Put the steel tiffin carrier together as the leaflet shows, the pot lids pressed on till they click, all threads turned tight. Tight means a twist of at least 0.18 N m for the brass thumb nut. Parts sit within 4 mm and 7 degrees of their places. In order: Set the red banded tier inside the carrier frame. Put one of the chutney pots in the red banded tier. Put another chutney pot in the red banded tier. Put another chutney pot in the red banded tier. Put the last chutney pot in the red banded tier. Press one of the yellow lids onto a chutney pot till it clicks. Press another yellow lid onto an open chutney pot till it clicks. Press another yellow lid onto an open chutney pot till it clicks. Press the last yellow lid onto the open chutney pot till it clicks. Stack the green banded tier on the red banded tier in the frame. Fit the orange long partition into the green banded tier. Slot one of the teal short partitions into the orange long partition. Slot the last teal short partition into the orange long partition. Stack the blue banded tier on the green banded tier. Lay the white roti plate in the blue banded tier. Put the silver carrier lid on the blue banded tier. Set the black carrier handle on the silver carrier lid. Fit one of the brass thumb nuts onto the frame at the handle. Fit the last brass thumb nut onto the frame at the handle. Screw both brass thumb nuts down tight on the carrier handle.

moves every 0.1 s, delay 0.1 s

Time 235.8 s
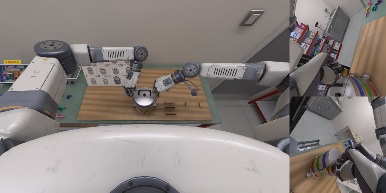C562 R515624324479595523407488465005t515536625i523555624m506557625r490540566l479539560e617553297 L476624323512595472570512570006t515464625i524443625m506443625r490460566l479461559e419560324 E500563

R500503502500513500500e505499494 L499502502499513500500i501496501
R500501502500494500500i502508503e501511497 L499500502500494500500
R500499502499480501500 L498497502500480499500
R499499502499471500500i501508502 L498496501500470499500
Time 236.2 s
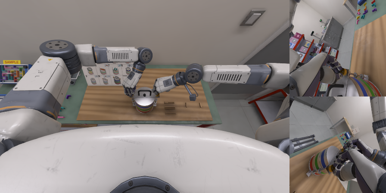C562 R515624324479595523407488465007t515536625i524558626m506557625r490540566l479539560e618555295 L476624323511595472570512570007t515464625i525441626m506443625r490460566l479461559e419560322 E500563

R498499501499459500500 L497497500499459499500i499501500
R498500501500449500500i499497499e468512531 L498500498499449500500i499503499e454506482
R498500501500440501500i499494498 L498501499499440499500
R498501502500436501500e445504545 L498501499500436499500e439504467
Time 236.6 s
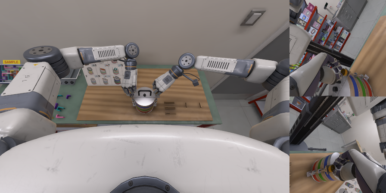C562 R515624324471595509437488423008t515536625i524561627m506557625r490540566l479539560e612559301 L476623323524595482525512596006t515464625i524442626m506443625r490460566l479461559e409562319 E500563

R498500502499434500500 L497501499500434499500
R497500502500434499500i500499500e433496540 L497500498500434499500e439497455
R498500501500436499500 L498499497500436499500
R499500500501439499500e440493525 L500499497500439499500
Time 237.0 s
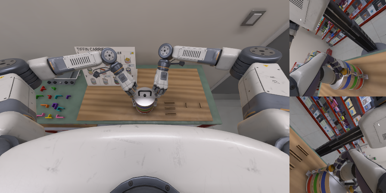C562 R514624323473595483518487403007t515536625i524558626m506557625r490540566l479539560e590560316 L476624323529595507443512581006t515464625i524443625m506443625r490460566l479461559e386563304 E500563

R500501500501448499500 L501501497500448499500
R500502501501458499500e462490512 L502501498501459499500
R500503501501467499500e470485509 L502502498501468499500
R500503501501480499500e480485506 L502501499500480499500
